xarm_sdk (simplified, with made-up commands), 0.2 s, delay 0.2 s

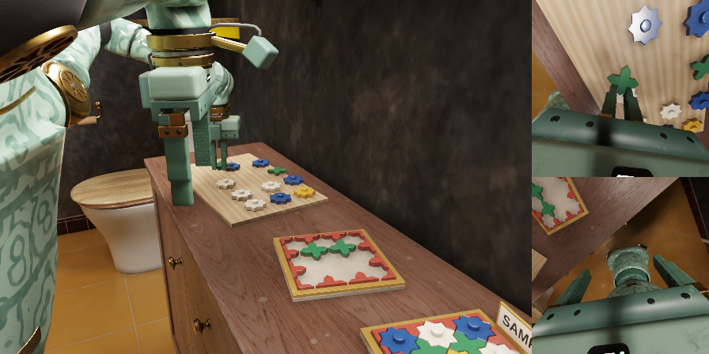R 412 3 1000, 0 0 -100, 0 -100 0, 110. L 350 561 815, -1 1 -100, 100 -3 -1, 13. Base. Camera 515 -450 1169, -5 93 -36, 100 4 -3
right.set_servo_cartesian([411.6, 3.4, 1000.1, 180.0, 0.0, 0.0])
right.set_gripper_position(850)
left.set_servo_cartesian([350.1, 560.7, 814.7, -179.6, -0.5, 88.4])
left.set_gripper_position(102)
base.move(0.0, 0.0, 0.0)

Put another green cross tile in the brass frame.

right.set_servo_cartesian([411.7, 3.3, 1000.0, 180.0, 0.0, 0.0])
left.set_servo_cartesian([400.0, 471.7, 813.6, -179.7, 0.1, 90.7])
left.set_gripper_position(2)
